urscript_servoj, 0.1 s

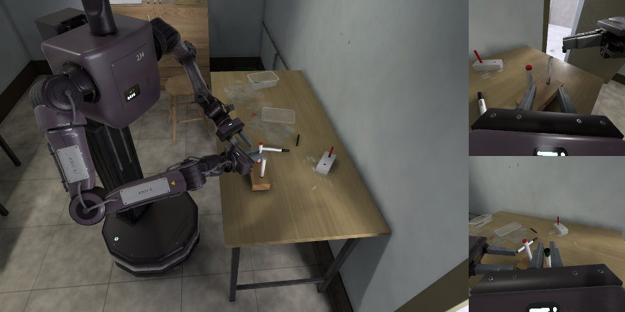R joints 29 27 -48 99 -27 -10 -140, 536 99 910, 45 85 -29, 88 -47 0, 12. L joints -27 53 -23 127 14 -19 -145, 455 174 846, 86 -33 -38, -35 -94 0, 42. Torso joints 691. Base. Camera 748 -595 1614, -29 65 -71, 90 43 3
servoj([0.4991, 0.4724, -0.8444, 1.7349, -0.4759, -0.1797, -2.4412]) # right
rq_move(227) # right
servoj([-0.4635, 0.9320, -0.3995, 2.2155, 0.2379, -0.3333, -2.5352]) # left
rq_move(157) # left
set_torso([0.691])
set_base([0.000, 0.000, 0.0000])

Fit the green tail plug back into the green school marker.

servoj([0.5163, 0.4045, -0.8632, 1.6332, -0.4287, -0.0897, -2.4982]) # right
rq_move(255) # right
servoj([-0.5124, 0.9490, -0.3782, 2.1127, 0.2928, -0.1541, -2.5126]) # left
rq_move(155) # left
